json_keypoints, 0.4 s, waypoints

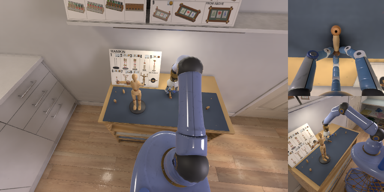R 609 -12 25, 0 0 -100, 48 88 0, 17, tips 0 -15 147, 16 9 147, -14 8 147. Base. Camera 12 157 790, 57 5 -82, 9 -100 0
{"arm": {"points": [609.1, -12.4, 144.7, 600.1, -28.7, 24.7, 617.8, 3.9, 24.7], "thumb": [0.0, -15.5, 147.2], "index": [15.6, 9.1, 147.0], "middle": [-13.9, 8.1, 147.3]}, "base": [0.0, 0.0, 0.000]}

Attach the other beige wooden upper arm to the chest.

{"arm": {"points": [608.3, -12.3, 145.8, 603.3, -21.2, 25.8, 613.0, -3.3, 25.8], "thumb": [0.0, -3.5, 140.5], "index": [-0.9, -0.2, 137.6], "middle": [2.4, -1.1, 137.4]}}
